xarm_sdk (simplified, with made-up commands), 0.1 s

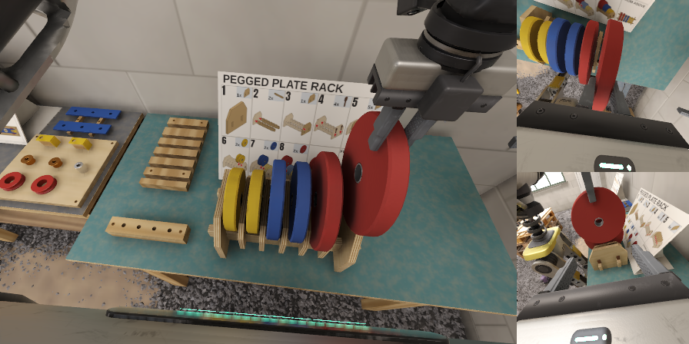R 325 -392 316, 5 95 -31, 100 -5 0, 100. L 329 -159 356, 0 0 -100, -4 -100 0, 26. Base. Head 4 56. Camera 112 4 587, 56 4 -83, 7 -100 0
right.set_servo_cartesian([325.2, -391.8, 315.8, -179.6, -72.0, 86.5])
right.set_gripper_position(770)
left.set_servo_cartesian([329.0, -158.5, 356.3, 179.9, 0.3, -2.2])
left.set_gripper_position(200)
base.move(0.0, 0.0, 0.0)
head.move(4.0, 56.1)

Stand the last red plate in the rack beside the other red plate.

right.set_servo_cartesian([324.5, -392.4, 316.4, -179.9, -72.0, 86.9])
left.set_servo_cartesian([329.0, -158.4, 366.8, 179.8, 0.2, -2.2])
left.set_gripper_position(0)
head.move(3.9, 56.0)
